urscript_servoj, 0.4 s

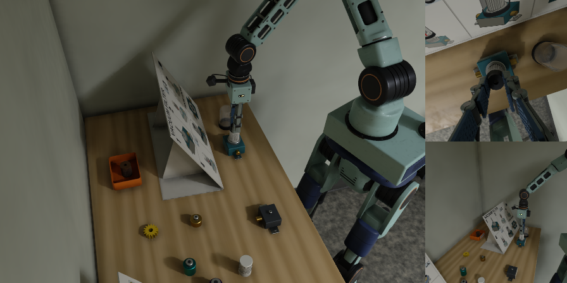R joints 101 41 59 123 -52 46 -161, 273 -318 113, 0 -1 -100, -45 -89 0, 25. Torso joints 437. Camera 929 428 1001, -43 -57 -70, -80 60 1
servoj([1.7582, 0.7229, 1.0296, 2.1441, -0.9145, 0.8009, -2.8106])
rq_move(209)
set_torso([0.437])

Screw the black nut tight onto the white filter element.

servoj([1.6455, 0.6320, 0.8724, 2.1417, -0.7678, 0.7114, -2.1946])
rq_move(255)
